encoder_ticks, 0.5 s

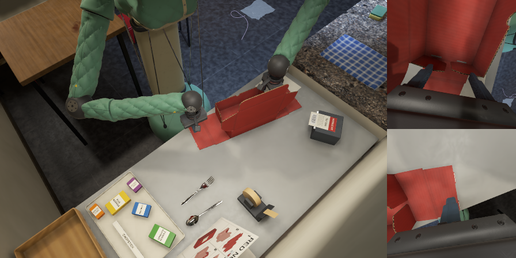R joints 34 44 -51 116 51 -99 62, 638 -203 59, 4 0 -100, -11 -99 0, 0. L joints 82 45 -106 109 77 -72 -32, 695 184 86, -1 1 -100, -99 16 2, 87. Torso joints 831. Base. Camera 1205 -505 1151, -45 23 -86, 54 84 -5
2434,2545,1464,3372,2631,924,2751,0,2983,2559,838,3285,2930,1229,1679,87,831,0,0,2048

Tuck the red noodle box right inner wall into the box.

2406,2568,1466,3333,2643,966,2697,0,2970,2536,839,3272,2932,1230,1687,88,830,0,0,2048
